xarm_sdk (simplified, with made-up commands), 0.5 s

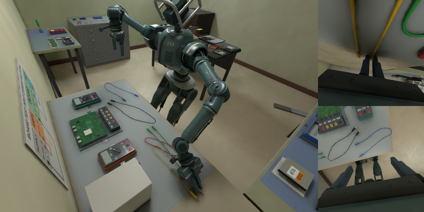R 396 -129 325, 0 0 -100, 0 -100 0, 110. L 421 711 16, -5 70 -71, -100 -8 -1, 10. Base. Camera 745 795 709, -46 -59 -66, -82 57 6
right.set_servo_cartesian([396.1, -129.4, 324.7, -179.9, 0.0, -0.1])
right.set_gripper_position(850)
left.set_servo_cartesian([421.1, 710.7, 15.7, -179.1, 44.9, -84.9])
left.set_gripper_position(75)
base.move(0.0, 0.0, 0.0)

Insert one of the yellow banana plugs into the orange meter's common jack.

left.set_servo_cartesian([424.2, 702.8, 55.0, -176.3, 43.2, -82.7])
left.set_gripper_position(2)
base.move(-0.2, 0.2, 0.0)
